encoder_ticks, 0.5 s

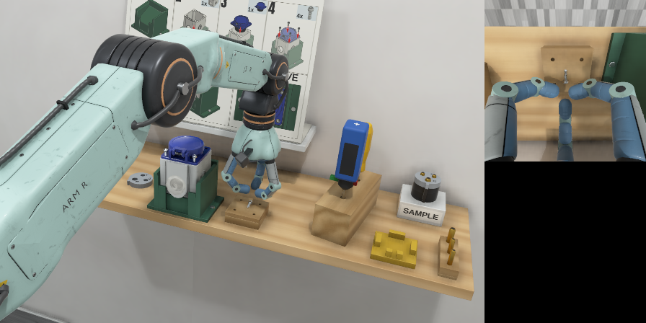R joints 10 50 49 2 72 -70, 635 -108 46, -1 0 -100, 50 86 0, 14, tips 0 -18 131, 12 7 130, -12 7 131. Torso joints 205. Base. Camera -260 -349 591, 85 25 -46, 31 -95 6
2156,2615,2603,2069,2863,1255,14,0,-18,131,12,7,130,-12,7,131,205,0,0,2048

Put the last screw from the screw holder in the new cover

2155,2627,2618,2069,2837,1256,20,0,-18,132,15,9,132,-16,9,133,205,0,0,2048
